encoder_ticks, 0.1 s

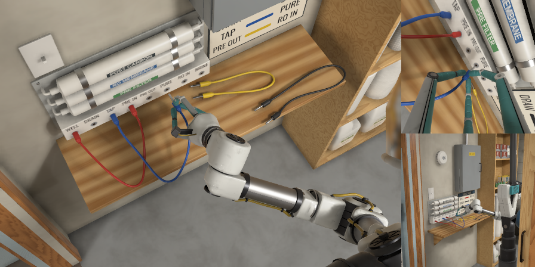R joints 20 22 -43 116 -11 -72 108, 662 -104 884, 83 4 -56, 32 -86 41, 10, tips 0 -13 200, 7 4 198, -12 8 200. Torso joints 354. Base. Camera 61 162 2092, 37 -21 -90, -49 -87 0
2277,2303,1559,3363,1926,1229,3280,10,0,-13,200,7,4,198,-12,8,200,354,0,0,2048

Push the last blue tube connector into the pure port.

2286,2301,1562,3352,1934,1234,3276,0,0,-8,198,4,3,197,-5,4,197,354,0,0,2048
